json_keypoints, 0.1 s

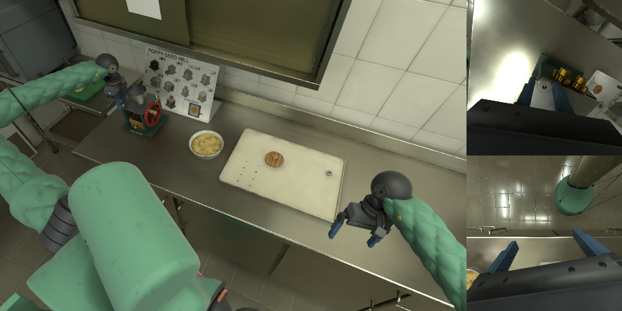R 469 -387 270, -29 0 -96, -36 92 11, 110. L 605 711 161, 0 0 -100, 94 35 0, 35. Base. Camera 35 -197 999, 55 28 -79, 51 -86 5
{"right": {"points": [504.4, -387.0, 384.2, 492.7, -447.1, 262.2, 445.3, -326.9, 276.9]}, "left": {"points": [604.2, 711.8, 280.9, 630.4, 721.0, 161.0, 578.7, 701.6, 160.9]}, "base": [0.0, 0.0, 0.000]}

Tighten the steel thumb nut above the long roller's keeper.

{"right": {"points": [504.4, -387.2, 384.2, 492.7, -447.2, 262.1, 445.4, -327.0, 276.9]}, "left": {"points": [604.5, 712.0, 281.0, 614.9, 715.7, 161.0, 594.6, 707.1, 161.0]}, "base": [0.1, 0.0, 0.000]}
